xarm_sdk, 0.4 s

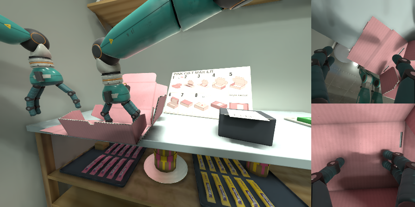R 496 221 821, 21 -3 -98, 2 -100 3, 77, tips 0 -47 145, 12 47 147, -12 47 146. L 473 488 876, 12 -8 -99, 51 -85 13, 121, tips 0 70 145, 12 -68 147, -12 -68 146. Base. Head 14 8. Camera 181 21 948, 96 24 -14, 24 -97 0
right.set_servo_cartesian([495.9, 220.8, 820.7, 178.2, -12.4, 1.5])
right.set_gripper_position(519)
right.move_thumb(0.0, -47.2, 145.4)
right.move_index(11.5, 46.9, 146.6)
right.move_middle(-11.5, 47.1, 146.4)
left.set_servo_cartesian([473.0, 487.9, 876.2, 172.4, -3.2, 31.2])
left.set_gripper_position(812)
left.move_thumb(0.0, 69.5, 145.3)
left.move_index(11.5, -68.3, 146.8)
left.move_middle(-11.5, -67.9, 146.5)
base.move(0.0, 0.0, 0.0)
head.move(14.0, 8.0)

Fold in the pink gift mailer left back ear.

right.set_servo_cartesian([495.7, 219.2, 801.6, 176.7, -12.1, 1.7])
right.set_gripper_position(603)
right.move_thumb(0.0, -55.8, 146.2)
right.move_middle(-11.5, 53.3, 147.5)
left.set_servo_cartesian([469.8, 449.4, 859.3, 166.9, 20.4, 58.8])
left.set_gripper_position(811)
left.move_thumb(0.0, 69.3, 145.3)
left.move_index(11.5, -68.3, 146.5)
left.move_middle(-11.5, -68.5, 146.6)
